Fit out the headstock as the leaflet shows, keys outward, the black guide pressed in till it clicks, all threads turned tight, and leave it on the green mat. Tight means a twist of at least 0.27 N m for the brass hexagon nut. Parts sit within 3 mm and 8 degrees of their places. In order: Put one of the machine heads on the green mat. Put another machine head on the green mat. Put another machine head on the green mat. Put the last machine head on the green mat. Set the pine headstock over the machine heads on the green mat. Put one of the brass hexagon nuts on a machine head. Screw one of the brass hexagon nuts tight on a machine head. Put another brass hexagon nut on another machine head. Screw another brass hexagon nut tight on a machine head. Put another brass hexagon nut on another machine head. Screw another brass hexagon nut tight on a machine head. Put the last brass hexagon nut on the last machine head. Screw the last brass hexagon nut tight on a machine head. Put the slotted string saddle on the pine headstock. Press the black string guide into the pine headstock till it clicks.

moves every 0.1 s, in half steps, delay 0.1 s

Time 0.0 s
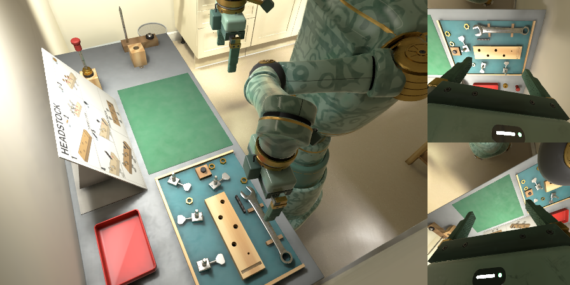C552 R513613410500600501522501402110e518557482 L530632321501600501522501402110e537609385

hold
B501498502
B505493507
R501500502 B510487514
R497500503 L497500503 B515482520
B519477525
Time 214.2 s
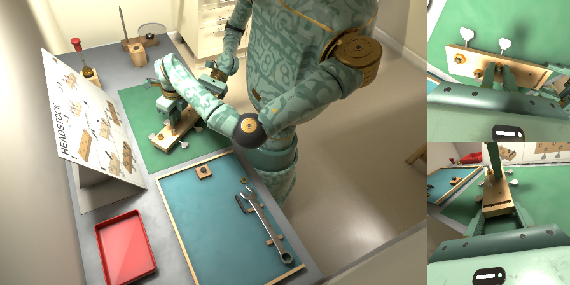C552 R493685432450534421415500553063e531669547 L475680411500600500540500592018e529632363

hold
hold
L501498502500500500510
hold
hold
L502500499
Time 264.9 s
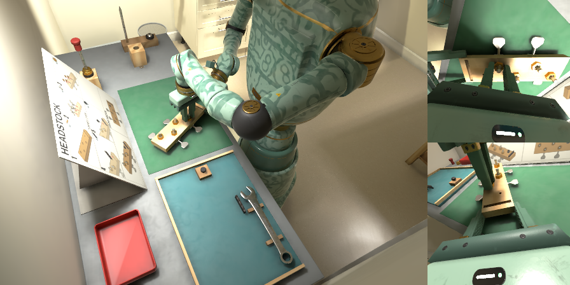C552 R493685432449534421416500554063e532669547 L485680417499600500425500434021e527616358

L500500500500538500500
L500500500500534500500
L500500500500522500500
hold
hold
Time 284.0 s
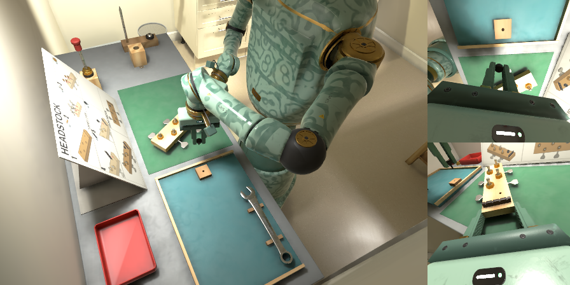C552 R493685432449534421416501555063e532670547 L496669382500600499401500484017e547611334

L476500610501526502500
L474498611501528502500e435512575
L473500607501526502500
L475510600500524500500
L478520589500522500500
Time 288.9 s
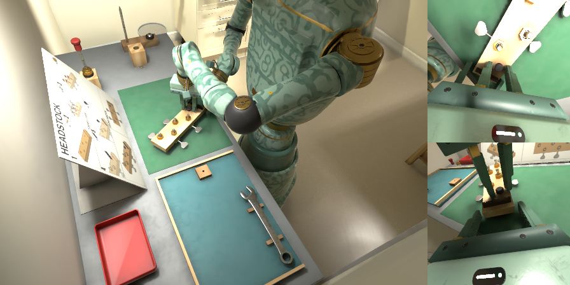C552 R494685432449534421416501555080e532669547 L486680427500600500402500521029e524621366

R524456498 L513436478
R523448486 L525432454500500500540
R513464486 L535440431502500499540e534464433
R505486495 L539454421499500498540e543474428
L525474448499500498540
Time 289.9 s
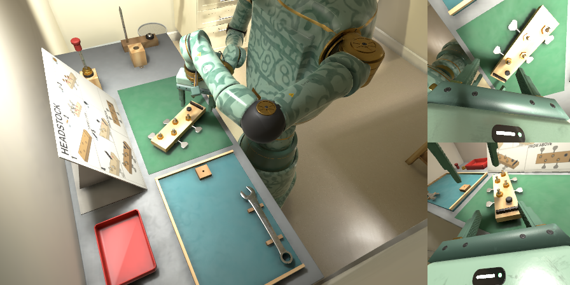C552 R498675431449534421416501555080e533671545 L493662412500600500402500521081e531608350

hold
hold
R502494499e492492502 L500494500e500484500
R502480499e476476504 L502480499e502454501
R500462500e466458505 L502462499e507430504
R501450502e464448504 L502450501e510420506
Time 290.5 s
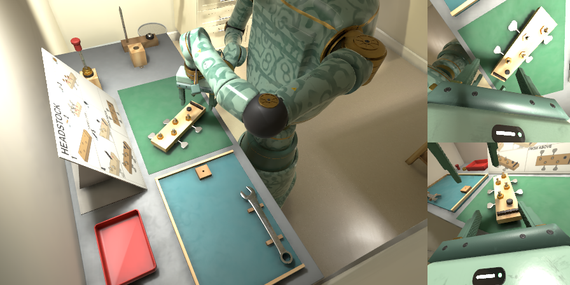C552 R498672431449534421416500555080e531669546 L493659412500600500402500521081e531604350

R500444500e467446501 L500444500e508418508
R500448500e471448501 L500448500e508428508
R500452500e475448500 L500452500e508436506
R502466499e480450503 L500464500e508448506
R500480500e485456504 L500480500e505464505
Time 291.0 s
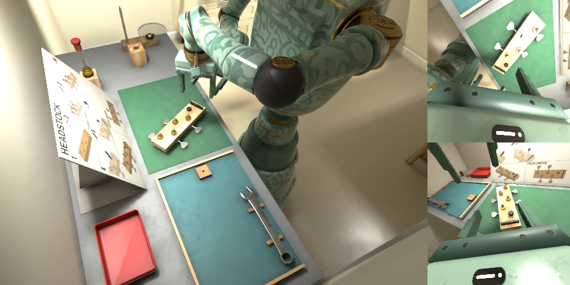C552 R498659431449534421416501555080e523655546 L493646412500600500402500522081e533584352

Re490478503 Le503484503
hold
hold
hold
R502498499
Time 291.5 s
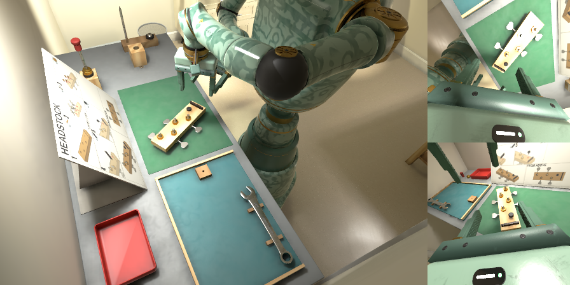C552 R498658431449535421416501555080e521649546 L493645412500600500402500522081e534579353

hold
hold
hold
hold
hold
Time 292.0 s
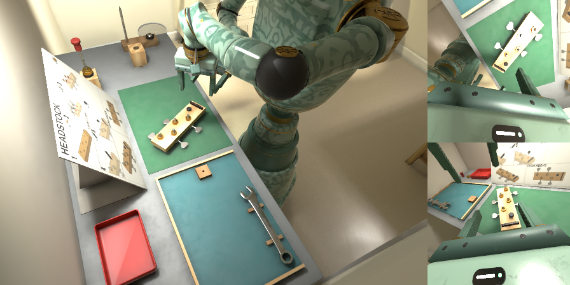C552 R498658431449534421416500554080e521649546 L493644412500600500402500522081e534579353

hold
hold
hold
hold
hold
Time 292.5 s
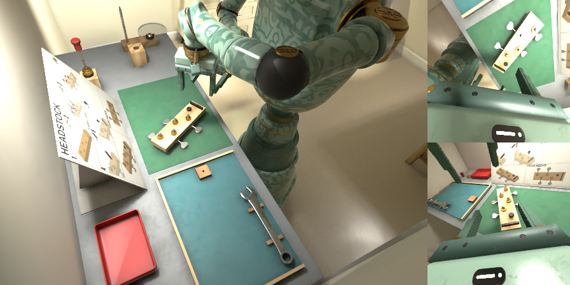C552 R498658431449534421416500554080e521649546 L493644412500600500402500522081e534579353

done
